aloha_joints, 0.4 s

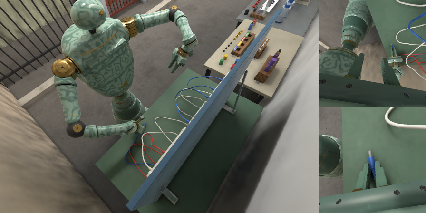R joints 64 38 -104 89 103 -43 -45, 391 -107 816, -6 50 -86, 99 13 0, 12. L joints 99 64 -97 104 156 -100 126, 383 247 1121, -29 -47 -83, 84 -54 1, 40. Torso joints 416. Base. Camera 822 -336 1859, -36 36 -86, 77 64 -6
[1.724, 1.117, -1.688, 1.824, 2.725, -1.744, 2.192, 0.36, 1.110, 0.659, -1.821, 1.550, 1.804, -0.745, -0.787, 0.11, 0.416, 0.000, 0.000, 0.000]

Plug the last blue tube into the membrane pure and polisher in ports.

[1.724, 1.117, -1.688, 1.823, 2.725, -1.744, 2.191, 0.36, 1.196, 0.671, -1.845, 1.704, 1.702, -0.769, -0.554, 0.00, 0.416, 0.000, 0.000, 0.000]
